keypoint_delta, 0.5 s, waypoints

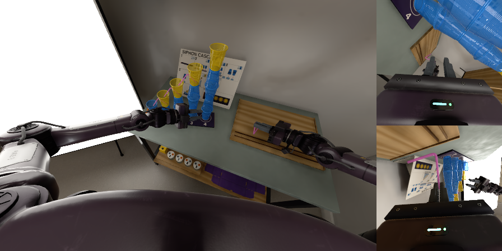R 341 512 354, -67 32 67, -71 -1 -70, 3. L 55 483 397, 89 30 34, 8 -85 53, 22. Base. Camera 1419, 0 83 56, 100 0 0

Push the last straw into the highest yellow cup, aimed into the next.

R403512497490393506496401513 L578539499514472473529441444 B500500500
